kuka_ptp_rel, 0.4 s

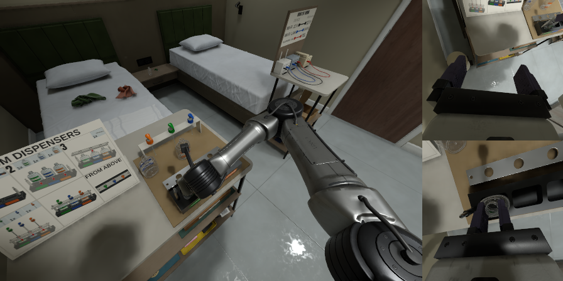R joints 85 52 -95 137 -131 91 99, 441 -210 131, 51 -12 -85, -22 -97 0, 22. L joints -6 64 51 135 -77 88 4, 335 398 327, 61 -48 -63, -57 -82 7, 94. Torso joints 334. Base. Head -49 47. Camera 212 -60 622, 44 -51 -74, -76 -66 0

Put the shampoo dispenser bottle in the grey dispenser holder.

R: GRIP(45.3)
